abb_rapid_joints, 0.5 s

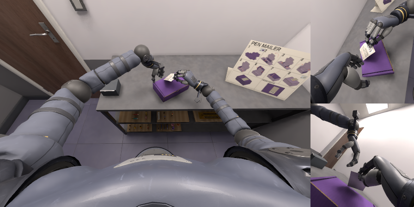R joints 18 33 -25 76 -31 44 69, 596 -161 948, 53 71 -47, 28 38 88, 0, tips 16 42 123, 22 52 125, 4 53 125, -13 47 120, -27 50 109. L joints 65 14 -69 78 59 -67 16, 586 -42 961, -13 3 -99, -72 69 12, 52, tips 15 -14 125, 21 -81 125, 4 -80 125, -13 -81 122, -27 -82 109. Torso joints 766. Base. Head -3 60. Camera 116 -3 1460, 49 -3 -87, -5 -100 0
T_ROB_R: MoveAbsJ [18.2,33.2,-25.0,75.7,-31.0,44.3,68.9], vmax, fine, tool0;
T_ROB_R: g_MoveTo 0.0;
T_ROB_R: Set_thumb [15.6,42.2,123.1];
T_ROB_R: Set_index [21.7,52.1,125.1];
T_ROB_R: Set_middle [4.4,53.0,124.7];
T_ROB_R: Set_ring [-12.6,46.5,120.1];
T_ROB_R: Set_little [-27.2,50.5,109.0];
T_ROB_L: MoveAbsJ [64.8,13.9,-69.5,77.8,58.8,-67.2,15.9], vmax, fine, tool0;
T_ROB_L: g_MoveTo 51.8;
T_ROB_L: Set_thumb [15.2,-13.7,124.8];
T_ROB_L: Set_index [20.9,-80.6,125.3];
T_ROB_L: Set_middle [4.1,-80.5,125.5];
T_ROB_L: Set_ring [-12.8,-81.1,121.9];
T_ROB_L: Set_little [-27.3,-82.3,108.7];
Set_torso [766.0];
Set_base [0.0,0.0,0.0];
Set_head [-3.0,60.3];

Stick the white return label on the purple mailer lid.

T_ROB_R: MoveAbsJ [15.3,30.7,-23.4,69.2,-29.8,50.5,62.5], vmax, fine, tool0;
T_ROB_R: Set_thumb [17.6,56.4,117.1];
T_ROB_R: Set_index [20.1,39.9,119.5];
T_ROB_R: Set_middle [4.8,47.6,122.0];
T_ROB_R: Set_ring [-12.5,46.3,120.0];
T_ROB_L: MoveAbsJ [65.9,-1.6,-73.6,54.7,58.9,-59.0,11.2], vmax, fine, tool0;
T_ROB_L: g_MoveTo 52.2;
T_ROB_L: Set_thumb [15.1,-14.0,124.8];
T_ROB_L: Set_index [20.9,-80.9,125.5];
T_ROB_L: Set_middle [4.1,-80.8,125.4];
T_ROB_L: Set_ring [-12.8,-80.9,121.9];
T_ROB_L: Set_little [-27.4,-82.4,108.7];
